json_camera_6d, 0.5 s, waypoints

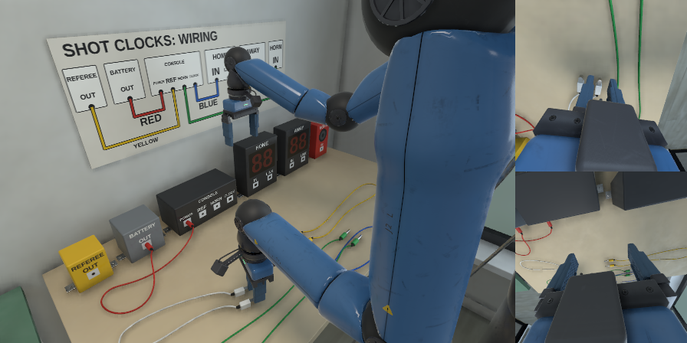R -49 -109 910, 2 87 49, 71 -36 61, 94. L -3 288 703, 2 87 49, 39 44 -81, 28. Base. Camera 640, -3 -87 -49
{"right": {"position": [-0.049, -0.109, 0.910], "rotation": [-0.705, -0.334, 0.626, 0.709, -0.362, 0.605], "gripper": 0.094}, "left": {"position": [-0.003, 0.288, 0.703], "rotation": [0.922, -0.207, 0.327, 0.386, 0.444, -0.809], "gripper": 0.028}, "base": [0.000, 0.000, 0.000]}

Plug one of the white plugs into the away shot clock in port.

{"right": {"position": [-0.049, -0.109, 0.910], "rotation": [-0.705, -0.334, 0.626, 0.709, -0.362, 0.605], "gripper": 0.094}, "left": {"position": [-0.005, 0.311, 0.715], "rotation": [0.918, -0.212, 0.336, 0.396, 0.442, -0.805], "gripper": 0.028}, "base": [0.000, 0.000, 0.000]}
